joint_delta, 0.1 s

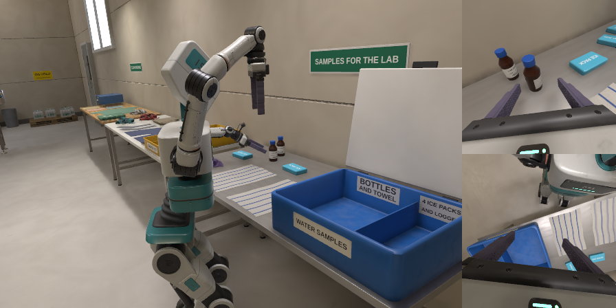R joints 166 22 -125 72 -26 115 -137, 332 -170 492, 0 0 -100, 0 100 0, 128. L joints 126 108 -129 82 -63 33 -45, 478 671 92, 85 0 -53, 0 -100 0, 100. Torso joints 300. Base. Camera 146 -1412 687, 6 96 -28, 99 -8 -7

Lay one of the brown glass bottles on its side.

R500500500501500500500500 L496504480513464433557500
